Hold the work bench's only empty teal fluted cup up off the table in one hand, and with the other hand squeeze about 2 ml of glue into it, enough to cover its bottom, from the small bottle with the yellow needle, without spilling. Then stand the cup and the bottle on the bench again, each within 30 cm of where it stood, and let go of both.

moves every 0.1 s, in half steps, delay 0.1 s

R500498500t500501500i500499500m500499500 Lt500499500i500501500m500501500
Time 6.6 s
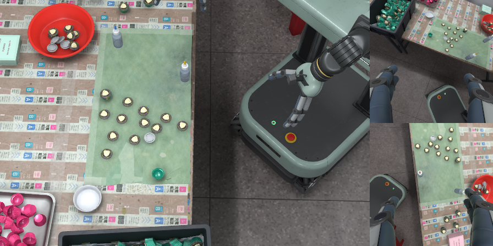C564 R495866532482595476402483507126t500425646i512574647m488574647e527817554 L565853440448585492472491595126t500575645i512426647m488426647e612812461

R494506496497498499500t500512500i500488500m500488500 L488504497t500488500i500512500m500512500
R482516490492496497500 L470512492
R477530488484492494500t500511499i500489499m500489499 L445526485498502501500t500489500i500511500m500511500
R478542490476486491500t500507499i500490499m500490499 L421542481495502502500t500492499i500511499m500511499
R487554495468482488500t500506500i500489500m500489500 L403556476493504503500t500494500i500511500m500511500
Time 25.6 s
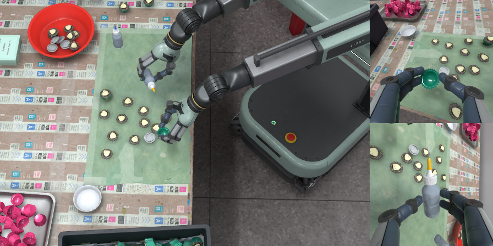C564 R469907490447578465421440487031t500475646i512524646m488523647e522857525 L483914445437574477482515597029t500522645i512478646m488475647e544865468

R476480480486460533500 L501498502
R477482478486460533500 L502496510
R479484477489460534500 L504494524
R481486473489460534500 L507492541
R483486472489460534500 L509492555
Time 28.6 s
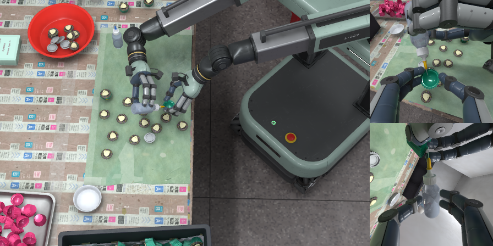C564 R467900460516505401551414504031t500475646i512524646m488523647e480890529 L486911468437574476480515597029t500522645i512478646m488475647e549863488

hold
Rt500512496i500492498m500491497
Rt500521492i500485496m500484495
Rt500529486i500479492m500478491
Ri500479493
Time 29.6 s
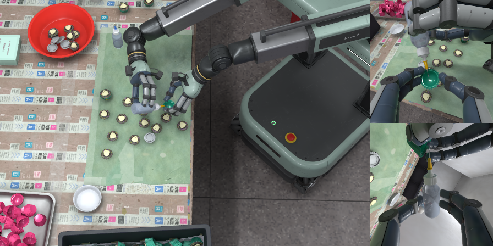C564 R467900460516505401551414504028t500478645i512523647m488522646e480890529 L486911468437574476480515597029t500522645i512478646m488475647e549863488

hold
hold
hold
hold
hold
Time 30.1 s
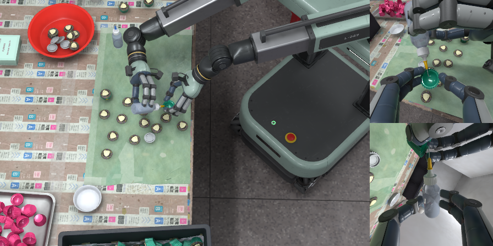C564 R467900460516505401551414504028t500478645i512523646m488522646e480890529 L486911468437574476480515597029t500522645i512478646m488475647e549863488

hold
hold
hold
hold
hold
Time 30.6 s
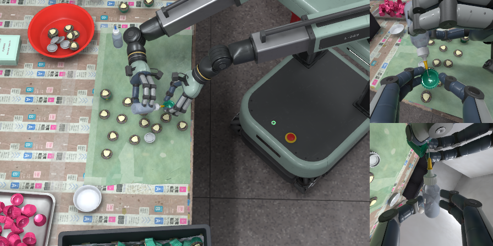C564 R467900460516505401551414504028t500478645i512523646m488522646e480890529 L486911468437574476480515597029t500522645i512478646m488475647e549863488

hold
hold
hold
hold
hold
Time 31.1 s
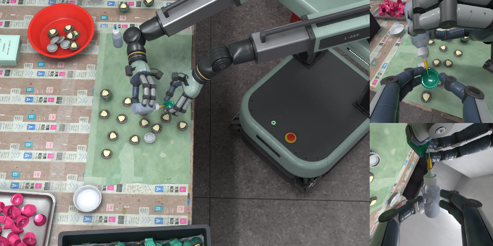C564 R467900460516505401551414504028t500478645i512523646m488522646e480890529 L486911468437574476480515597029t500522645i512478646m488475647e549863488

hold
hold
hold
hold
hold
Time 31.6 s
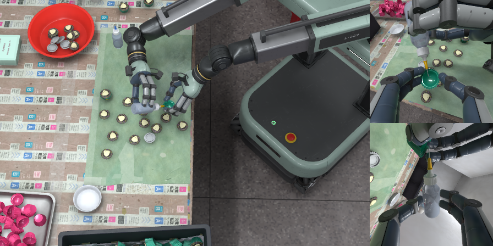C564 R467900460516505401551414504028t500478645i512523646m488522646e480890529 L486911468437574476480515597029t500522645i512478646m488475647e549863488

hold
hold
hold
hold
hold
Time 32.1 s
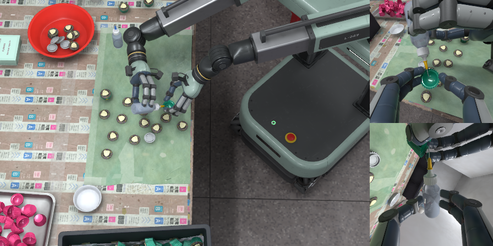C564 R467900460516505401551414504028t500478645i512523646m488522646e480890529 L486911468437574476480515597029t500522645i512478646m488475647e549863488

hold
hold
hold
hold
hold
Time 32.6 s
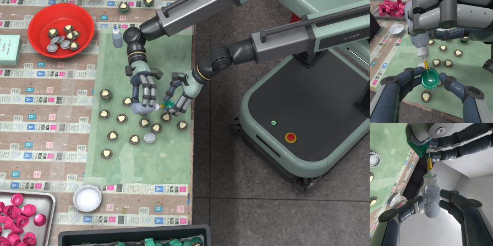C564 R467900460516505401551414504028t500478645i512523646m488522646e480890529 L486911468437574476480515597029t500522645i512478646m488475647e549863488

hold
hold
hold
hold
hold
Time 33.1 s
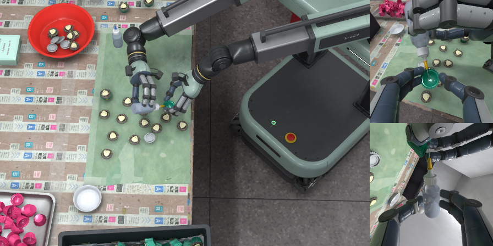C564 R467900460516505401551414504028t500478645i512523646m488522646e480890529 L486911468437574476480515597029t500522645i512478646m488475647e549863488

hold
hold
hold
Rt500521492i500482494m500482494
Rt500517494i500486495m500486495
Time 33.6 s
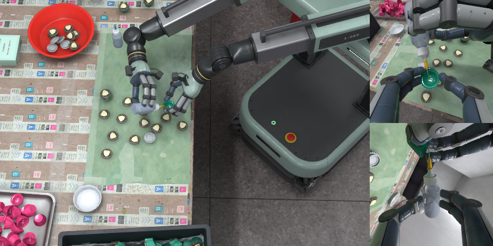C564 R467900460516505401551414504028t500478645i512523647m488522646e480890529 L486911468437574476480515597029t500522645i512478646m488475647e549863488

Rt500513496i500488496m500488497
Rt500511497i500490497m500490497
Rt500510497i500491498m500491498
Rt500510497i500492498m500493498
Rt500509497i500493498
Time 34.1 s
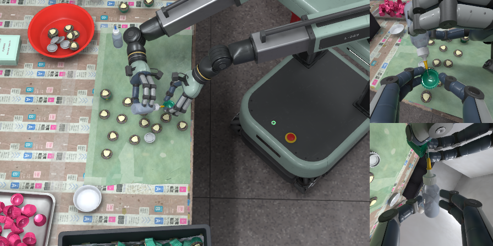C564 R467900460516505401551414504029t500476645i512523647m488522647e480890529 L486911468437574476480515597029t500522645i512478646m488475647e549863488

Rt500508498m500494498
Ri500494498
Rt500508498
Rt500508498m500495499
Ri500495499
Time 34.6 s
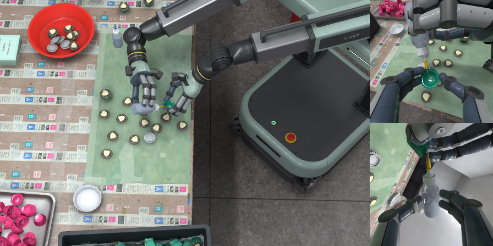C564 R467900460516505401551414504030t500476646i512523646m488522646e480890529 L486911468437574476480515597029t500522645i512478646m488475647e549863488

hold
Rt500507498
hold
hold
hold
